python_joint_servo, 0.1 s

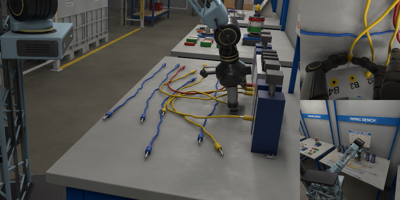R joints 45 53 31 97 -17 27 -83, 776 -213 851, 26 19 -95, 28 92 26, 9, tips 0 -19 157, 30 119 162, 0 13 157, -30 119 162. Torso joints 522. Base. Camera 368 -1426 1293, 9 94 -33, 100 -8 4
arm.servo_j([0.779, 0.916, 0.547, 1.699, -0.304, 0.466, -1.451])
arm.gripper.move(0.009)
arm.move_thumb(0.000, -0.019, 0.157)
arm.move_index(0.030, 0.119, 0.162)
arm.move_middle(0.000, 0.013, 0.157)
arm.move_ring(-0.030, 0.119, 0.162)
torso.move(0.522)
base.move(0.000, 0.000, 0.000)

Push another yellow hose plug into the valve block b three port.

arm.servo_j([0.793, 0.915, 0.566, 1.692, -0.308, 0.495, -1.477])
arm.gripper.move(0.000)
arm.move_thumb(0.000, -0.012, 0.154)
arm.move_index(0.030, 0.111, 0.168)
arm.move_middle(0.000, 0.005, 0.154)
arm.move_ring(-0.030, 0.110, 0.169)
